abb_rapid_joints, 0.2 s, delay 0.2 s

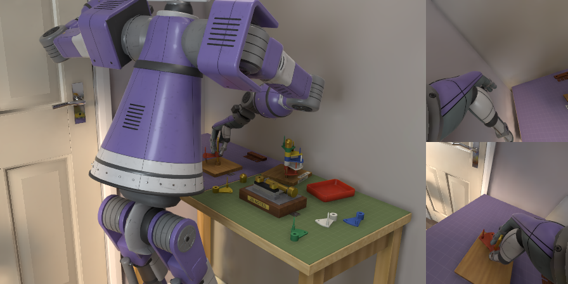R joints 77 13 -92 73 96 -45 -22, 405 118 864, -29 6 -95, 24 97 -2, 13, tips 15 28 125, 24 55 126, 6 58 126, -10 41 60. L joints 35 79 6 114 75 -85 23, 423 399 1178, 0 0 -100, -100 0 0, 96, tips 15 12 123, 21 -106 124, 4 -106 125, -13 -107 122. Torso joints 507. Base. Camera -916 -731 1420, 79 52 -32, 55 -83 1
T_ROB_R: MoveAbsJ [77.1,12.7,-92.2,72.9,96.0,-44.6,-21.9], vmax, fine, tool0;
T_ROB_R: g_MoveTo 13.4;
T_ROB_R: Set_thumb [14.9,28.5,125.1];
T_ROB_R: Set_index [23.9,55.5,126.1];
T_ROB_R: Set_middle [6.2,58.2,126.0];
T_ROB_R: Set_ring [-9.8,41.2,60.2];
T_ROB_L: MoveAbsJ [35.1,78.5,5.9,114.3,75.3,-84.6,22.8], vmax, fine, tool0;
T_ROB_L: g_MoveTo 96.0;
T_ROB_L: Set_thumb [15.0,12.0,123.1];
T_ROB_L: Set_index [21.1,-105.7,124.2];
T_ROB_L: Set_middle [4.0,-106.2,125.3];
T_ROB_L: Set_ring [-12.5,-106.9,121.5];
Set_torso [507.2];
Set_base [0.0,0.0,0.0];

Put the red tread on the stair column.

T_ROB_R: MoveAbsJ [76.0,11.4,-93.4,69.6,97.7,-43.1,-25.0], vmax, fine, tool0;
T_ROB_R: g_MoveTo 0.3;
T_ROB_R: Set_thumb [16.0,36.5,123.5];
T_ROB_R: Set_index [22.8,51.1,124.4];
T_ROB_R: Set_middle [6.4,55.1,124.6];
T_ROB_R: Set_ring [-9.8,40.7,59.7];
T_ROB_L: MoveAbsJ [35.1,78.6,6.1,114.3,75.4,-84.7,22.7], vmax, fine, tool0;
Set_base [-0.1,0.1,0.0];
